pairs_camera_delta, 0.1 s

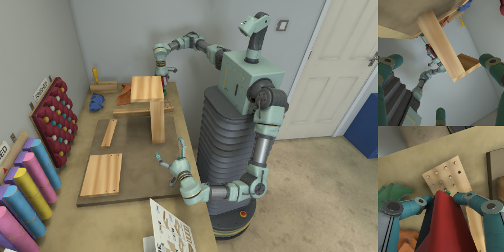R -175 -273 1484, 0 76 65, -58 53 -61, 38, tips 0 -23 146, 26 15 146, -24 13 146. L -76 118 1010, -37 -57 73, -93 18 -33, 128, tips 0 72 146, 62 -36 147, -62 -37 147. Base. Camera 900, 6 -78 -63

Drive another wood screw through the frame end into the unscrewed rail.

R: position x=+1 y=+1 z=+1 grip=-15 thumb thumb_x=+0 thumb_y=+37 thumb_z=-24 index index_x=-45 index_y=-26 index_z=-36 middle middle_x=+43 middle_y=-24 middle_z=-35 | L: grip=+1 index index_x=+1 index_y=-1 index_z=+0 middle middle_x=+0 middle_y=+0 middle_z=+0 | base forward=+0 left=+0 turn_left=+0.0
